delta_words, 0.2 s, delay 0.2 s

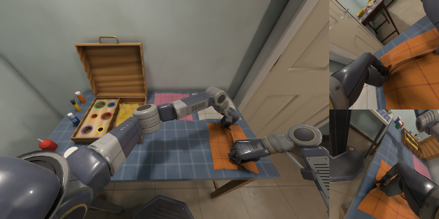R 314 520 189, -3 100 0, -100 -3 9, 1, tips 14 35 123, 21 48 125, 4 54 125, -12 47 122, -28 49 109. L 336 519 380, 3 100 0, -100 3 -7, 2, tips 15 -34 124, 21 -49 125, 4 -52 125, -13 -47 122, -28 -49 110. Base. Head 14 46. Camera 534, 0 72 70, 100 0 0

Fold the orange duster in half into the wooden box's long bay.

R right 2 down 3 tipaway 0 close 1t503513496i499492497m500496499r500500500l500501500 L left 1 down 4 away 1 tipaway 0 close 2t502486496i499510496m501504499r500500500l500500500 B500500500
